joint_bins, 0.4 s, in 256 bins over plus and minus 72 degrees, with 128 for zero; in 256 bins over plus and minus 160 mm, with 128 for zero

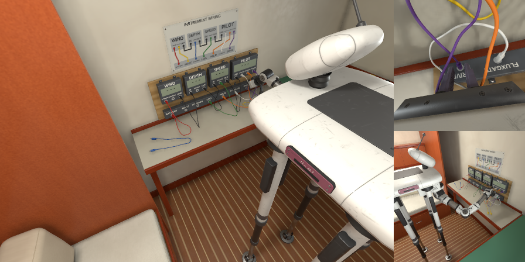R joints 74 70 -70 93 62 -67 11, 859 -285 885, 69 1 -73, -1 100 0, 25. Torso joints 568. Base. Camera -185 524 1705, 69 -24 -68, -42 -90 -11

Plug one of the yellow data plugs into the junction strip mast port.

150 122 128 155 130 119 131 57 129 128 128 128
